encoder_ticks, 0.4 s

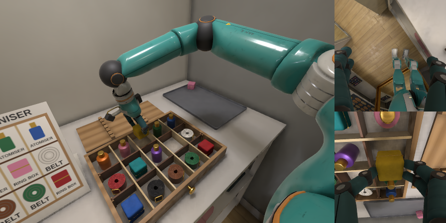R joints 89 75 -88 93 94 -88 80, 452 -392 944, -13 -20 -97, 72 -70 4, 41, tips 0 -29 145, 12 29 146, -12 29 147. L joints 101 65 -78 99 -75 90 -35, 465 201 1063, 1 0 -100, 0 -100 0, 126, tips 0 75 145, 12 -74 147, -12 -74 147. Torso joints 486. Base. Camera 307 32 1323, 7 -81 -58, -100 -8 -2
3055,2901,1043,3101,3121,1048,2954,41,0,-29,145,12,29,146,-12,29,147,3198,2786,1160,3170,1192,3074,1654,126,0,75,145,12,-74,147,-12,-74,147,486,0,0,2048

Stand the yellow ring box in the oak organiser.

3037,2892,1040,3095,3110,1065,2956,26,0,-18,143,12,21,145,-12,20,145,3198,2785,1160,3169,1192,3074,1654,126,0,75,145,12,-74,147,-12,-74,147,486,0,0,2048
